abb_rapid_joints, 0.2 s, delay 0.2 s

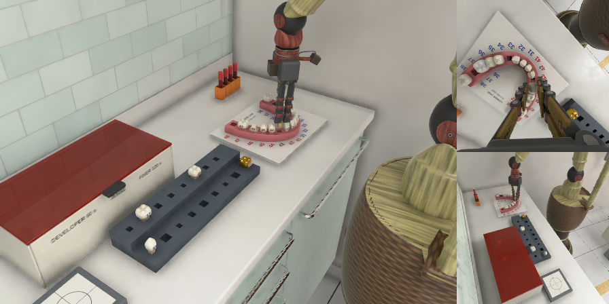R joints 16 4 32 105 1 39 -61, 490 -133 99, 0 0 -100, -69 72 0, 19. Torso joints 260. Camera 30 828 710, 45 -68 -58, -83 -56 0
MoveAbsJ [16.5,3.6,32.3,104.5,0.6,39.2,-60.6], vmax, fine, tool0;
g_MoveTo 19.5;
Set_torso [260.1];

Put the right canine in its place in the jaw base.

MoveAbsJ [16.5,5.3,33.8,104.3,0.7,36.1,-60.7], vmax, fine, tool0;
g_MoveTo 0.0;
